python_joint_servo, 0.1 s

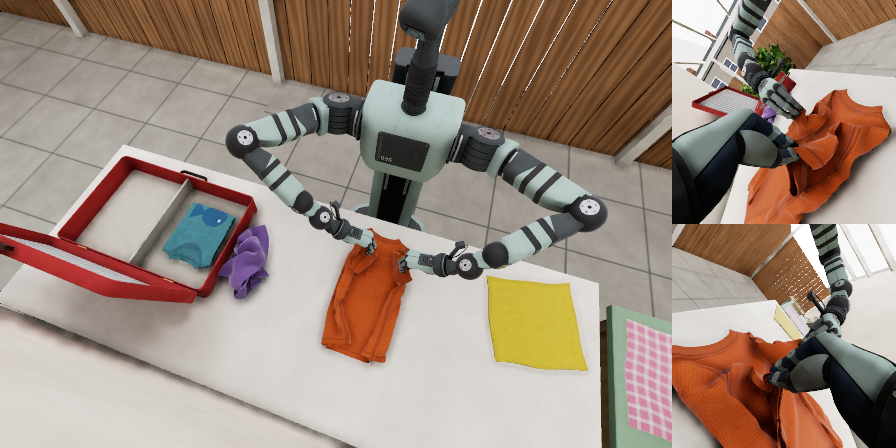R joints 106 44 48 126 3 -9 -106, 342 -12 73, -2 35 -94, -4 94 35, 0, tips 12 31 105, 17 40 105, 4 39 106, -10 38 103. L joints 107 64 55 123 19 -25 -113, 374 106 96, 0 -34 -94, -1 94 -34, 0, tips 12 -31 106, 18 -40 105, 3 -39 106, -11 -38 102. Torso joints 689. Base. Camera 826 46 1082, -46 -16 -87, -33 94 0
right.servo_j([1.841, 0.768, 0.838, 2.205, 0.055, -0.162, -1.854])
right.gripper.move(0.000)
right.move_thumb(0.012, 0.031, 0.105)
right.move_index(0.017, 0.040, 0.105)
right.move_middle(0.004, 0.039, 0.106)
right.move_ring(-0.010, 0.038, 0.103)
left.servo_j([1.870, 1.108, 0.964, 2.147, 0.328, -0.432, -1.973])
left.gripper.move(0.000)
left.move_thumb(0.012, -0.031, 0.106)
left.move_index(0.018, -0.040, 0.105)
left.move_middle(0.003, -0.039, 0.106)
left.move_ring(-0.011, -0.038, 0.102)
torso.move(0.689)
base.move(0.000, 0.000, 0.000)

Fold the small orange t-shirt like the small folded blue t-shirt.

right.servo_j([1.864, 0.694, 0.876, 2.189, 0.072, -0.133, -1.773])
right.move_thumb(0.016, 0.057, 0.094)
right.move_index(0.016, 0.026, 0.098)
right.move_middle(0.004, 0.032, 0.102)
left.servo_j([1.886, 1.119, 0.966, 2.149, 0.339, -0.444, -1.968])
left.move_thumb(0.013, -0.039, 0.104)
left.move_index(0.017, -0.036, 0.103)
left.move_middle(0.004, -0.037, 0.104)
left.move_ring(-0.010, -0.039, 0.102)
